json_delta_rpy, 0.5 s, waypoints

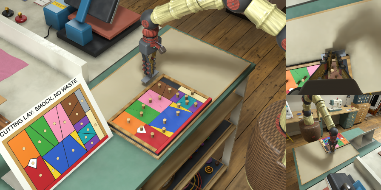R 702 138 77, 0 1 -100, -9 -100 -1, 12. Base. Camera -300 1231 1354, 50 -52 -69, -73 -69 -1

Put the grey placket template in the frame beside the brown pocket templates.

{"arm": {"position": {"x": -36.3, "y": -18.0, "z": 26.2}, "rotation": {"roll": -0.1, "pitch": -0.1, "yaw": 26.7}, "grip": 0.00}, "base": {"forward": 0.1, "left": 0.2, "turn_left": 0.0}}
